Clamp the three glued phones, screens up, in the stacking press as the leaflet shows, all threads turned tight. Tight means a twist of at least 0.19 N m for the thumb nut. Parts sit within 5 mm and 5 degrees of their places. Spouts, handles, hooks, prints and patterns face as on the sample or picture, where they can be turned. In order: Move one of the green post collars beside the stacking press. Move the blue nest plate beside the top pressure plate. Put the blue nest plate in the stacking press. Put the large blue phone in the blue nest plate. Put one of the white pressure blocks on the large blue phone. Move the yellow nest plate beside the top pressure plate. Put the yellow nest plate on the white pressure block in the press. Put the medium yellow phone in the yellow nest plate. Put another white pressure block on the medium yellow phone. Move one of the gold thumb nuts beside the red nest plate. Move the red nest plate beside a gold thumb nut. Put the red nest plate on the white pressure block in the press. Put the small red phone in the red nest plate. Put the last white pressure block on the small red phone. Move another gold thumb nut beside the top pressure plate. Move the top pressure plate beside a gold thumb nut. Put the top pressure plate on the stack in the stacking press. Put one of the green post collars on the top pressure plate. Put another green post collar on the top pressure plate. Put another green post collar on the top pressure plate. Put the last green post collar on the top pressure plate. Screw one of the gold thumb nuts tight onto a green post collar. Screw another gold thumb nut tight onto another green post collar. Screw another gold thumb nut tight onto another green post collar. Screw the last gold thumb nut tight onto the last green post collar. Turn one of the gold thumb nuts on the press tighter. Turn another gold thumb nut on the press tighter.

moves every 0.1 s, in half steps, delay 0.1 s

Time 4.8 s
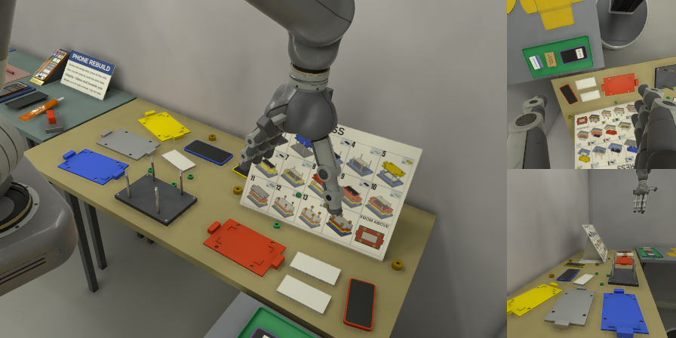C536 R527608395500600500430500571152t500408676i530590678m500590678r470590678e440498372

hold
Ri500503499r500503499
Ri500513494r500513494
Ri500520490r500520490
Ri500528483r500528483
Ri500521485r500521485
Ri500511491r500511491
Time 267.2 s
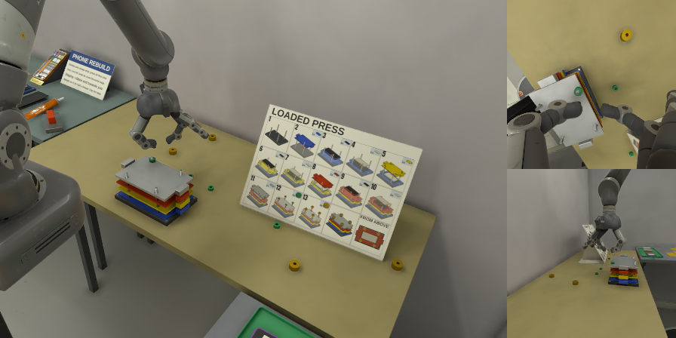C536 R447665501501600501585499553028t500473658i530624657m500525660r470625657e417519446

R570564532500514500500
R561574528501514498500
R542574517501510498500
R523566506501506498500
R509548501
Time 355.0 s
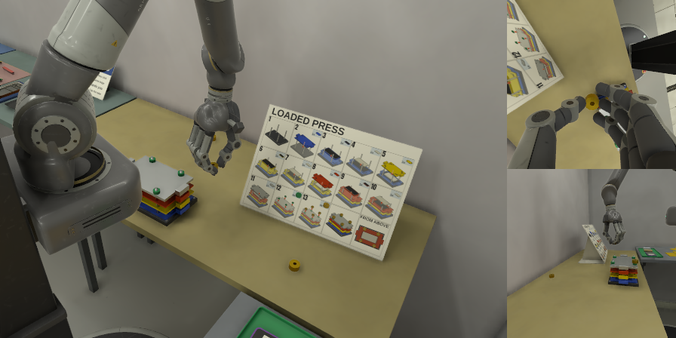C536 R484656474494599490419489443022t500478676i530515677m500523679r470515677e473507425

R411496543503446509500m500491497r500502500
R423506537501454508500t500504498i500502500
R441514529501464506500
R465518519501478506500t500507498i500499500m500489497r500499500
R483518507500490503500t500511496i500497499m500488496r500497499
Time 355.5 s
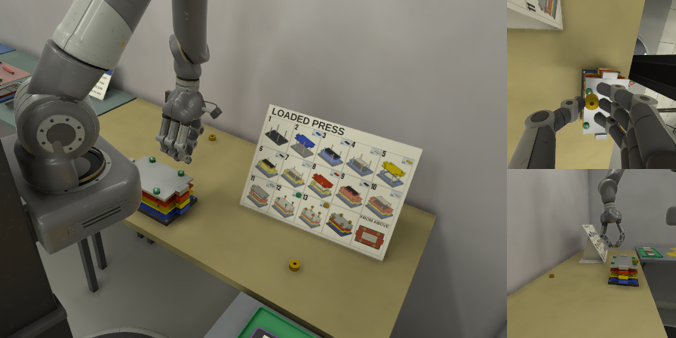C536 R463658484492599488453486413022t500477676i530517677m500523679r470516677e473510434

R494514501t500513495i500496499m500487496r500496499
Rt500512496
R500500500502500501500t500511497i500499500r500499500
Rt500509497m500487496
Rt500507498i500501501m500488496r500501501
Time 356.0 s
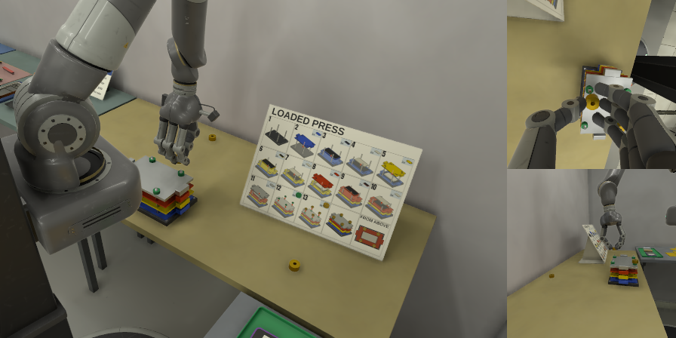C536 R462660484492599488454486412021t500479676i530514676m500524679r470513676e474512435

Rt500505498i500502501r500502501
R500502500t500503499i500503501m500490497r500503501
R503506500501500498500t500503499m500491497
R504512498502500497500t500503499i500502500
R502522497502500497500t500504499m500490497
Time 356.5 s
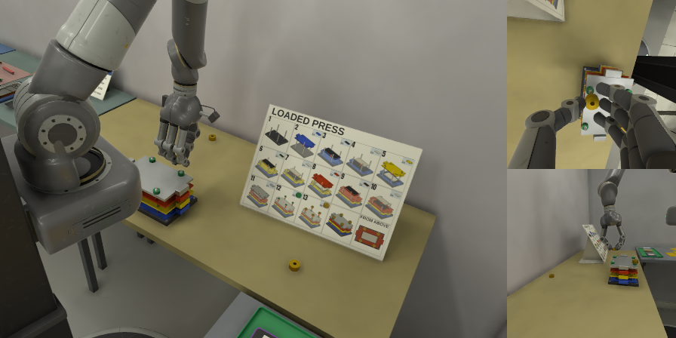C536 R462661484493599489454487412022t500478676i530517677m500523679r470516677e474512436

R502530497502500497500t500506498m500489497
R504526498t500508498i500499500r500499500
R503518500
R500512500m500489496
R500508500t500506498m500490497
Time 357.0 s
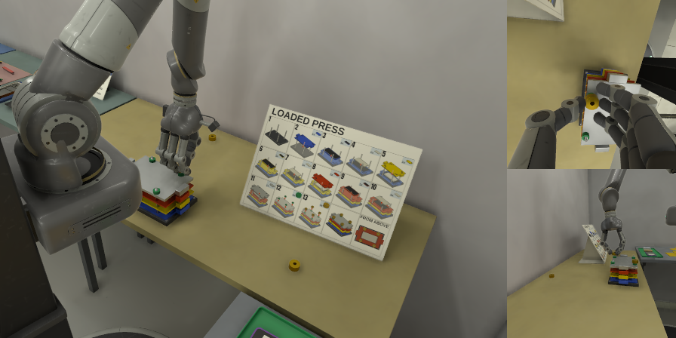C536 R463668484494599490454489412022t500478676i530516677m500523679r470515677e476515440

Rt500505498i500501500r500501500
Rt500503499m500491497
Rt500502499i500502500m500491497r500502500
hold
Rt500504499m500490497
R502504501t500506498i500499500m500488496r500499500
R502506501t500508497i500497499r500498499
Rm500487495r500497499
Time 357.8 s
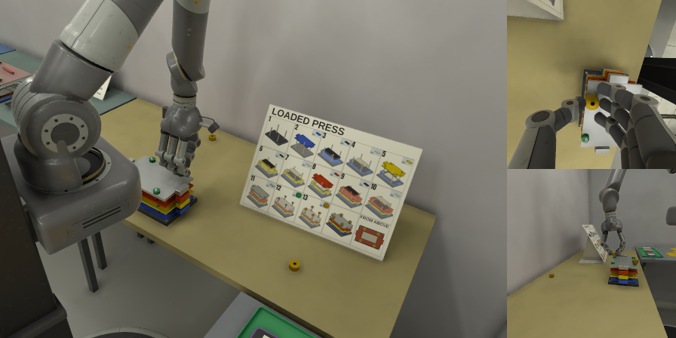C536 R463668484494599490454489412022t500479676i530517677m500524679r470517677e476515440

Rm500487496
Rt500508498m500486496
Ri500499500m500485496r500499500
R500502500500504500500t500508497m500485495
R500502500500518500500m500487496
R501504498502536501500t500506498
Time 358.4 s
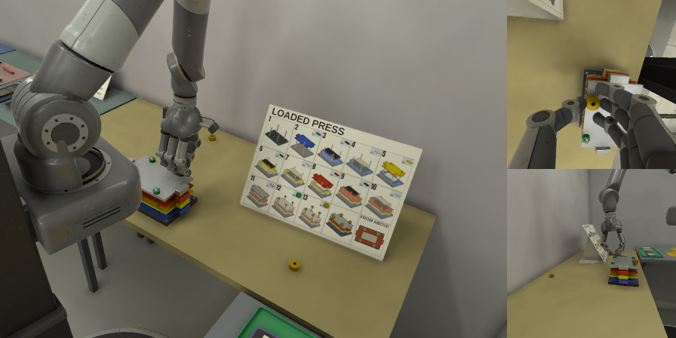C536 R463669484494599490451489413021t500480675i530515676m500524679r470514676e476515440

R502502497502560501500i500501500r500501500
R502502497500582500500t500505498m500487496
R502504497500596500500
R502502497500602500500
R501502496500604500500t500507498i500499500m500485495r500499500
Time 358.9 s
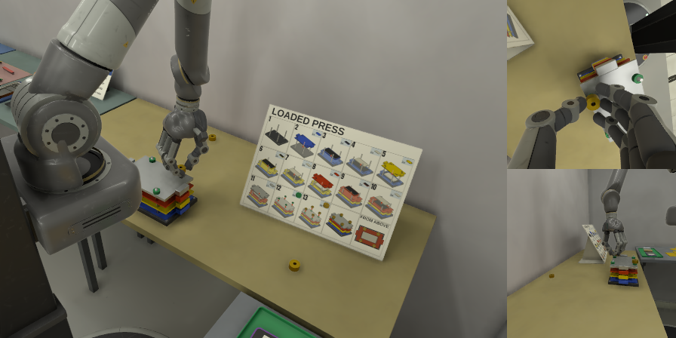C536 R463669483489599497407489465022t500480675i530515676m500525679r470515676e472512439

R501502496500606500500t500508498i500498500m500484495r500498500e465484508
R500502497500606500500t500509498
R500502497500606500500
R500502497500606500500t500507498m500486496
R497502498500606500500t500505498i500502500m500487496r500502500
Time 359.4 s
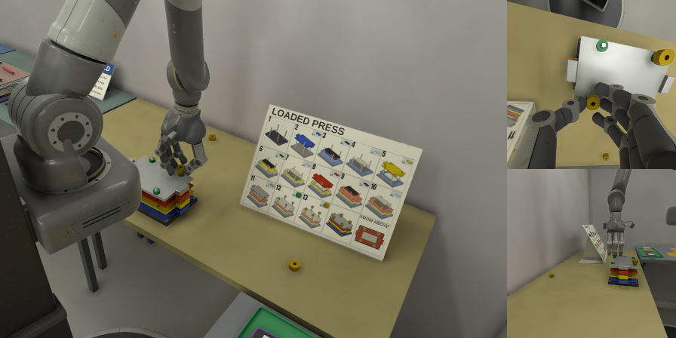C536 R463669482492599507420489559021t500480676i530514676m500525679r470513676e462508441

R498502499500606500500t500502499i500503501m500488497r500503501
R498504499500606500500i500503501m500490497r500503501
R497502500500606500500
R497502500501604498500t500504499m500487496
R497502500501600498500t500506498i500499499r500499499
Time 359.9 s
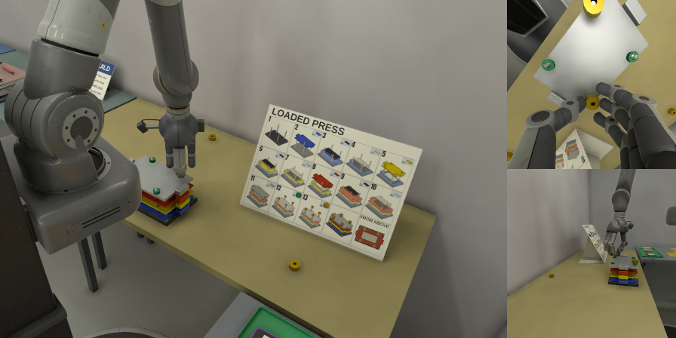C536 R462669482501599511506489599022t500478676i530516677m500524679r470516677e447506447

R497502500500594500500t500508497m500487496
R500504500500592500500
R499502502498592499500t500509497i500499500m500486496r500499500
R499502502498592499500t500510497i500498500r500498500e413518534
R500502503500594500500t500511497m500485496
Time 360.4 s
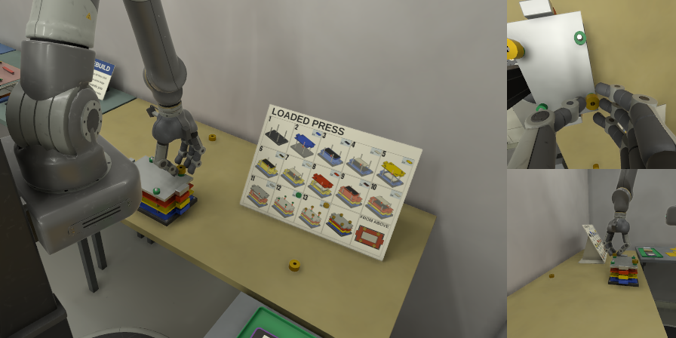C536 R461669483509599506581489557021t500479675i530515676m500523679r470514676e428508455

R500502503501596498500t500510497
R502502504500600497500t500509497m500487496
R502502504498604499500t500508497i500501500m500488496r500501500
R502504504500604500500t500506498i500502500m500489496r500502500
R503504502500604500500t500505499i500503501r500503501
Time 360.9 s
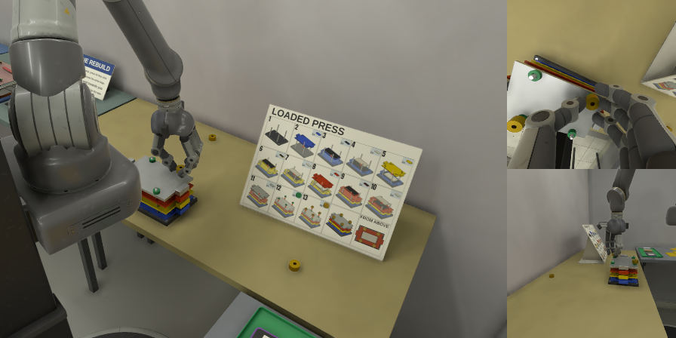C536 R461669484510599496594489467021t500478676i530514676m500523679r470513676e407517463

R505502503500606500500i500502501e439552535
R505502503500606500500t500507498m500488496r500501500
R505504503500604500500
R506504502500602500500t500506498m500489497
R504502501500596500500
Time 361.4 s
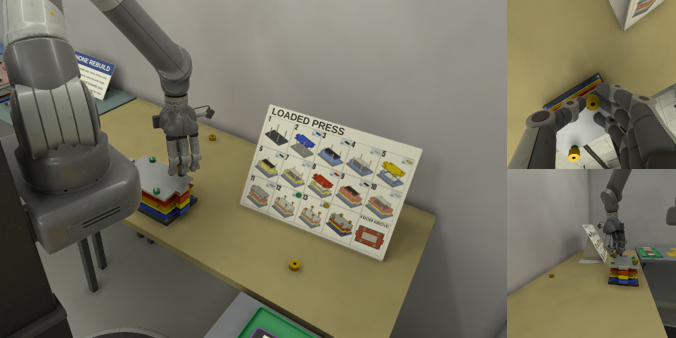C536 R462669484502599490523489403022t500479676i530516677m500524679r470515677e395530472

R504502501500584500500
R506502499499564502500
R503502500499544502500
R503502500500522500500
hold
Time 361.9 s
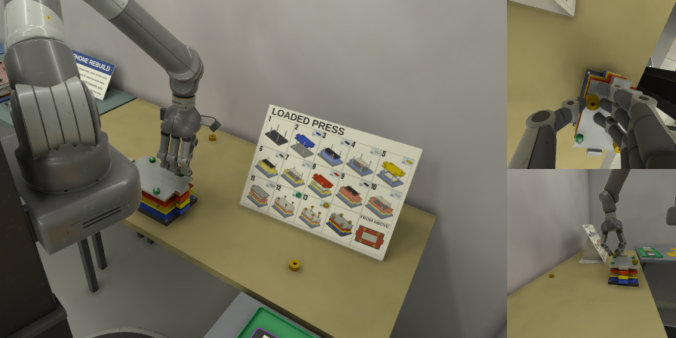C536 R463669484495599490464489407022t500479676i530516677m500524679r470515676e393535475

hold
Rt500503499m500492498
Rt500501500m500498500
Rt500499500i500501500m500501500r500501500
Rt500497500i500503500m500502500r500503500
Rt500496500i500504500m500503499r500504500
Rt500494500i500507500m500504499r500507500
Rt500495500i500507501m500503499r500507501
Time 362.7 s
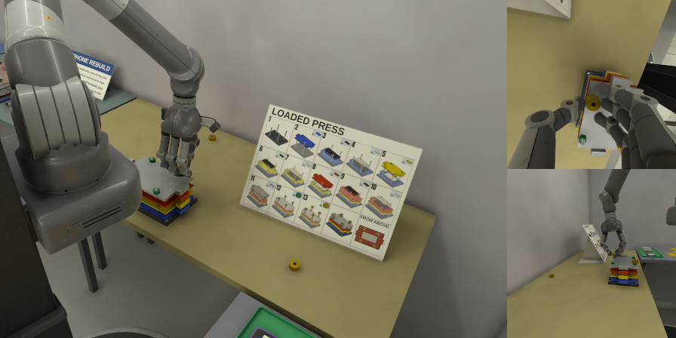C536 R463669484495599490462489408028t500476676i530519677m500528679r470518676e393536475

Rt500496500i500506501m500499499r500506501
Rm500497500r500504501
Rm500497500r500503501
hold
Ri500501500
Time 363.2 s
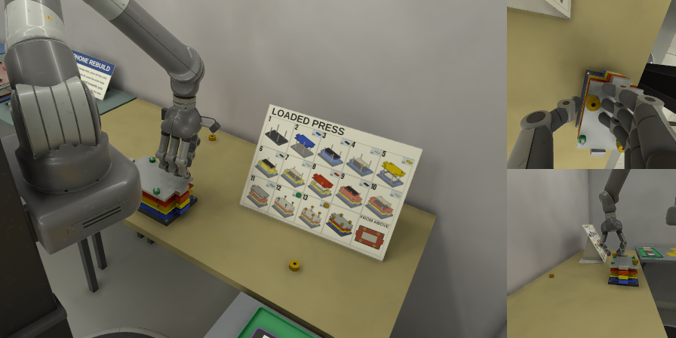C536 R463669484495599490462489408032t500472676i530526678m500527679r470526678e393536475

R500500500500496500500
R499500502500478500500
R497500500500458500500
R497500500500436500500
R496500499500418500500m500499499
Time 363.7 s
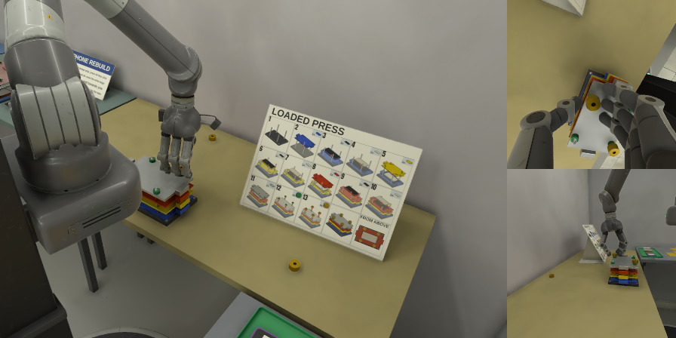C536 R462669484498599489491489401032t500471676i530527678m500527679r470526678e394532473

R497500498500404500500
R495500497502398501500
R496500495502396501500
R496500495502396501500e539456471
R497500493499396502500
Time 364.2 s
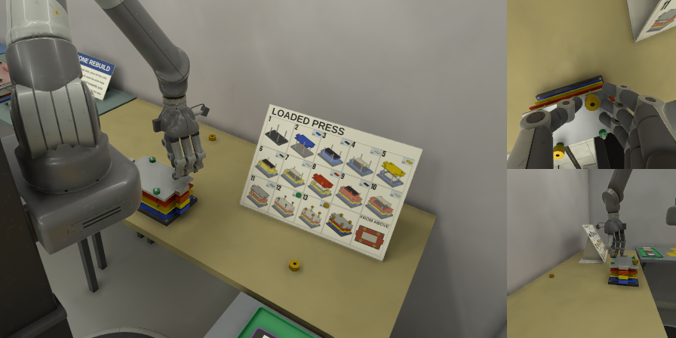C536 R462669483506600493577491436031t500471676i530527678m500526678r470526678e403520466

R499500494499396502500
R502500494500396503500
R505498493500396503500
R505498493498398503500
R505500496498396503500
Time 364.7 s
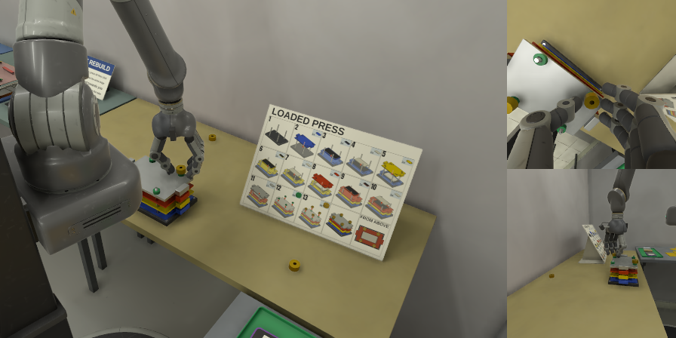C536 R462669482508600500595492530031t500471676i530527678m500526678r470526678e422511458

R507500497496396502500
R508500499497398500500
R506500502497396500500
R505500503497396500500
R505500506497396500500
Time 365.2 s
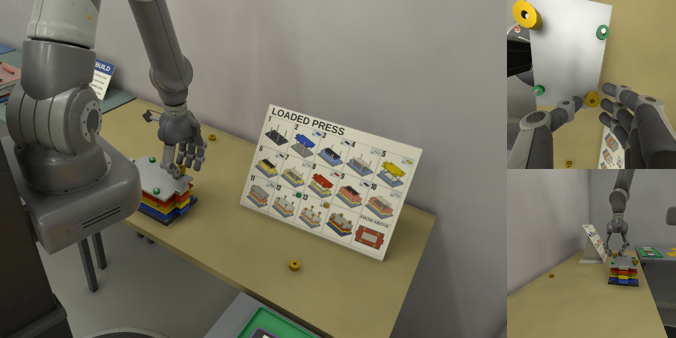C536 R464669482505600504526495596031t500471676i530527678m500526678r470526678e439508453

R505500506497396500500
R503500507497398500500
R500500507498398499500
R497500508498396499500e526502491
R496500509498396499500e525502493
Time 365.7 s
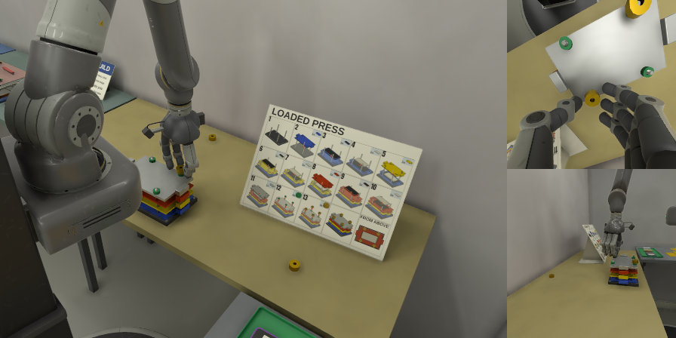C536 R464669484501600505433497574031t500471676i530527678m500526678r470526678e449508449

R493500507500396497500e530502489
R492500504500396497500
R492500501501398498500
R490500500501398498500
R488500499501396498500
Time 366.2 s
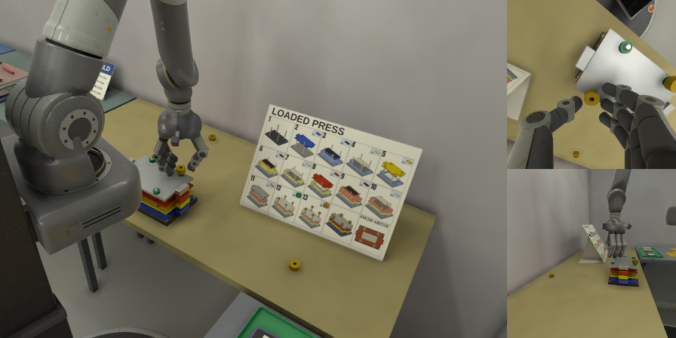C536 R462669486498600505401499484031t500471676i530527678m500526678r470526678e458509446

R490500498500398500500t500505500i500495500m500496500r500495500
R493500495500406500500
R495500494502418501500t500505500i500495500m500496500r500495500
R495500494502436501500t500505500i500495500m500496500r500495500
R498500496500456500500t500505500i500495500m500496500r500495500e508502496
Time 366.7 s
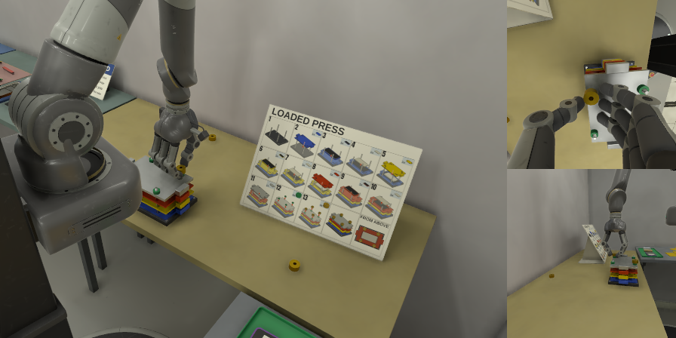C536 R460669485496600503446500416022t500476676i530521678m500522678r470521678e467511441

R498500499500478500500t500499500i500495500m500496500r500495500
Rt500499500i500495500m500496501r500495500
Ri500495500m500496500r500495500
R501500498i500495500m500499500r500495500
Ri500495500r500495500
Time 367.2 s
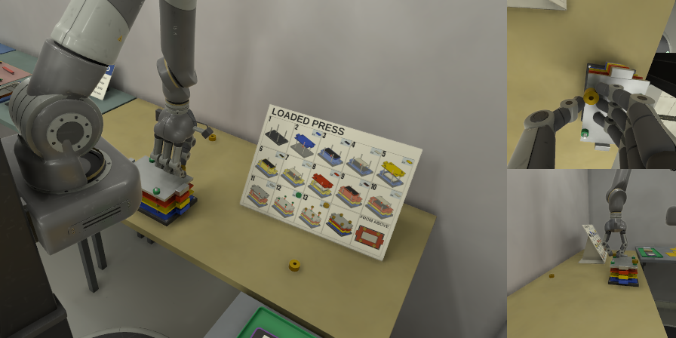C536 R459669484495600502454500411018t500476676i530515678m500518678r470514678e467511441

Ri500499500m500501500r500495500
R502502501r500495500
Rt500509497i500495498m500495498r500497498
Rt500520492i500489495m500489496r500493496
Rt500527488i500484493m500485494r500490494
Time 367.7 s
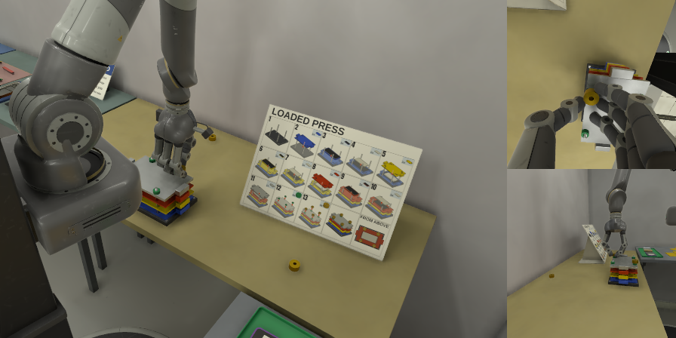C536 R460670484495600502454500411015t500479675i530513678m500518678r470506676e467511441

Rt500519492i500488495m500488496r500494497
Rt500519492i500487495m500486495r500497499
Rt500522490i500485494m500484494r500498499
Rt500525488i500483493m500483493r500496498
R501498498500514500500
R502498501500532500500m500482493r500498499
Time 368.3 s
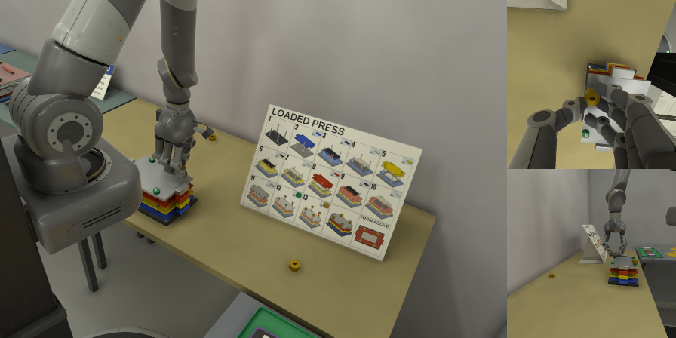C536 R460670485495600502451500413013t500481675i530512678m500518678r470497672e467511442

R503500502500554500500
R505498503501576498500
R508498503501592498500
R508500503500602500500
R509498501500606500500
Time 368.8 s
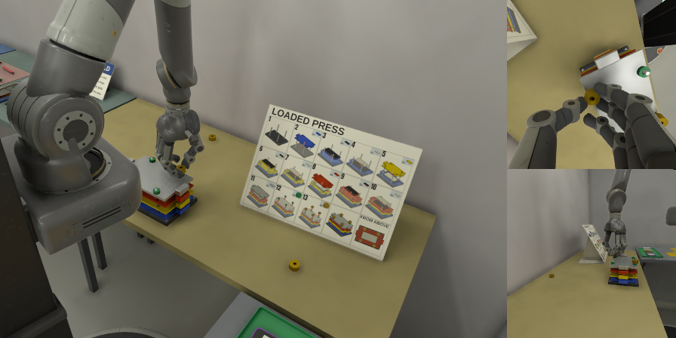C536 R461670486498600505405500468013t500481675i530512678m500518678r470497672e459509445

R510498500500606500500
R511498498501606498500
R509498497501606498500
R508498496500606500500
R509498494500606500500
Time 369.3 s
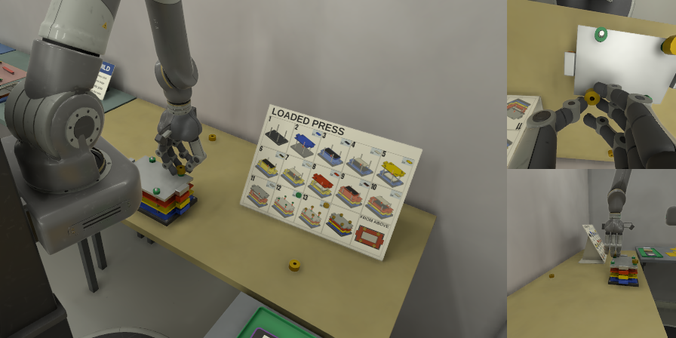C536 R464670485502600504422499562013t500481675i530512678m500518678r470497672e449508450

R507498493498606499500
R506498492498604499500e450502523
R504498491500604497500
R503498492500604497500
R501498491500604500500
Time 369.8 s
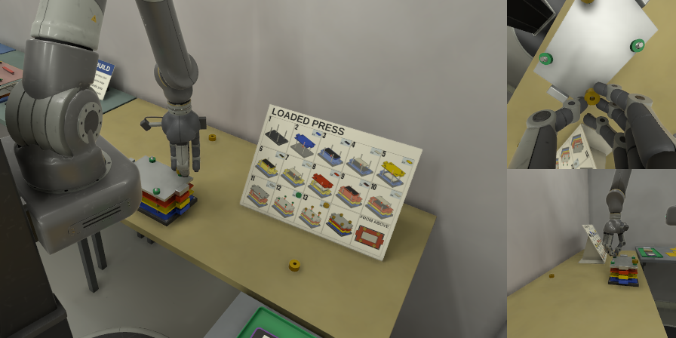C536 R465670483505600499511500599013t500481675i530512678m500518678r470497672e438509455

R500500493500604500500
R499500492500604500500
R497498493498604499500
R496498495498604499500
R495498497500604500500
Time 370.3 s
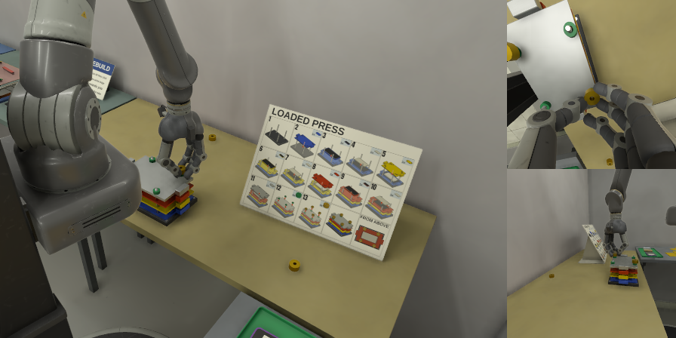C536 R463670480502600496589500545013t500481675i530512678m500518678r470497672e428511459

R495498497500604500500
R494500498500604500500e455518520
R494498501500606500500
R496498502500604500500
R498500503500604500500
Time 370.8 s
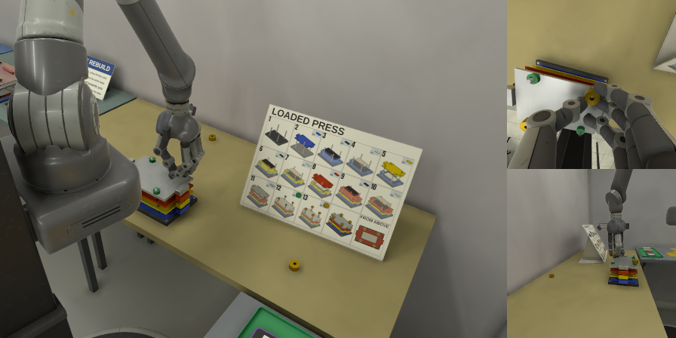C536 R461670480498600496590500457013t500481675i530512678m500518678r470497672e418514463

R497498505500604500500
R498498506500604500500
R501500506499606502500
R503498507500600500500
R504498505500590500500
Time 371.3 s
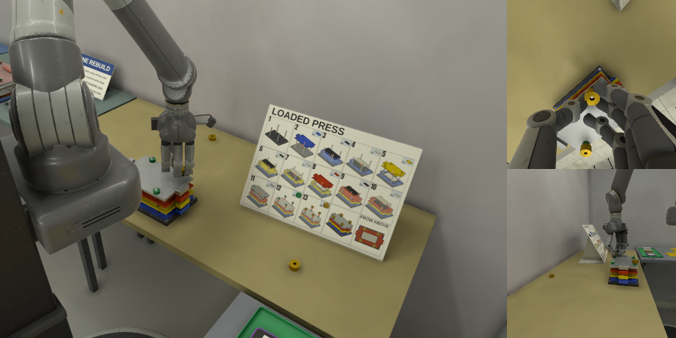C536 R459670483495600499505500400013t500481675i530512678m500518678r470497672e405522468

R505498503502574501500e469522510
R504498501500556500500
R503498500500532500500
R502498497500512500500
R502498497t500520490i500485493m500483493r500501501
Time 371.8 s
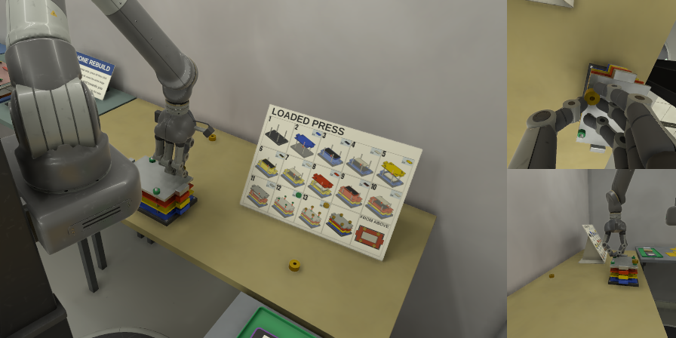C536 R459670484495600502461500408013t500481675i530512678m500518678r470497672e399526470

Rt500518492i500487494m500485494r500503502
Rr500502501
Rt500508497i500494498m500493498r500500499
Rt500499500i500500501m500501500
Rt500499500i500502500m500502500r500500499
Rt500498499i500503499m500503499r500503500
